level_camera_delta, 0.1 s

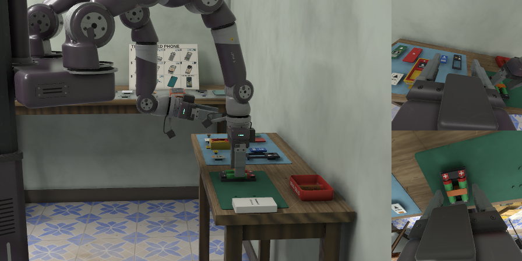R 120 436 1420, 0 100 0, 7 0 -100, 72. L 66 322 1630, 98 19 9, 9 0 -100, 76. Base. Camera 467, 0 22 97, 100 0 0

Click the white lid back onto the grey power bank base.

R500490493500500500500 L500500500 B500500500
